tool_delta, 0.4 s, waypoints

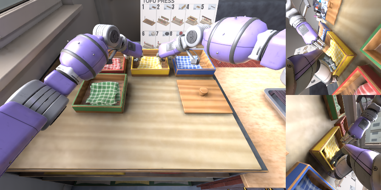R 123 365 553, 18 75 63, -98 14 12, 18, tips 15 30 125, 24 63 125, 6 63 125, -10 40 66. L -54 365 553, -17 75 64, -99 -13 -10, 18, tips 15 -30 125, 24 -63 125, 6 -64 125, -10 -40 66. Base. Head 0 50. Camera 435, 0 77 64, 100 0 0

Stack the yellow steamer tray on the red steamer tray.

R509502511500500500501t500500500i500500500m500500500r500500500 L510498511500500500499t500500500i500500500m500500500r500500500 E500500
